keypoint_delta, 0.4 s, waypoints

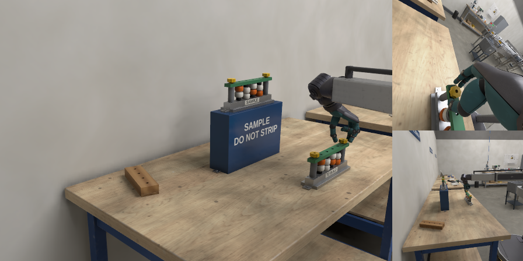R 540 407 1342, 0 100 0, 99 0 14, 39, tips 15 20 122, 23 74 123, 6 74 123, -8 30 74, -18 31 66. Base. Camera 526, 0 27 96, 100 0 0

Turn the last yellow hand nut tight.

R500500498527501466473500537t500501500i500500500m500499500r500501503l500501504 B500500500
